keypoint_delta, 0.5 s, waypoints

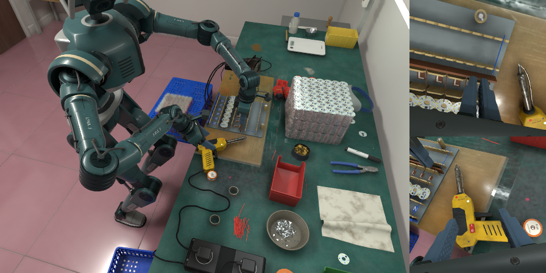R 23 766 693, 60 78 20, 31 1 -95, 62. L 170 819 855, -2 100 1, -26 0 -96, 5. Base. Camera 868, 1 73 68, 100 -1 0

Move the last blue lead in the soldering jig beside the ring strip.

R500500500500501500500501500 L526505471504501493507501502 B500500500
